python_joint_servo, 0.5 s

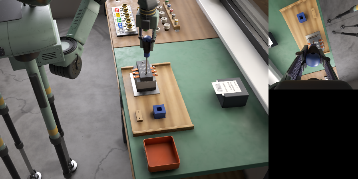R joints -51 124 57 103 47 108 -131, 571 -104 274, 1 0 -100, -88 48 -1, 31. Torso joints 600. Base. Camera 219 -1094 1012, 20 69 -69, 96 -30 -1
arm.servo_j([-0.881, 2.167, 1.002, 1.802, 0.827, 1.877, -2.287])
arm.gripper.move(0.031)
torso.move(0.600)
base.move(0.000, 0.000, 0.000)

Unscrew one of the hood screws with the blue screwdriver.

arm.servo_j([-0.874, 2.167, 0.993, 1.789, 0.826, 1.892, -2.295])
arm.gripper.move(0.022)
